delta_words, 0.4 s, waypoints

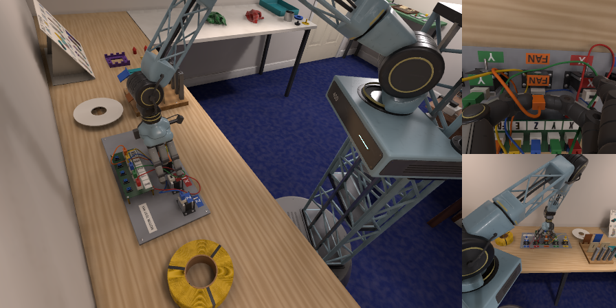R -168 691 617, 8 100 -1, 51 -5 -86, 11, tips 0 -20 157, 30 96 176, 0 15 160, -30 96 176. Base. Camera 762, 9 72 69, 99 -12 0

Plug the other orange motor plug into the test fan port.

R down 14 away 1 tipaway 0 close 11t500517491i500499500m500470480r500499500 B500500500
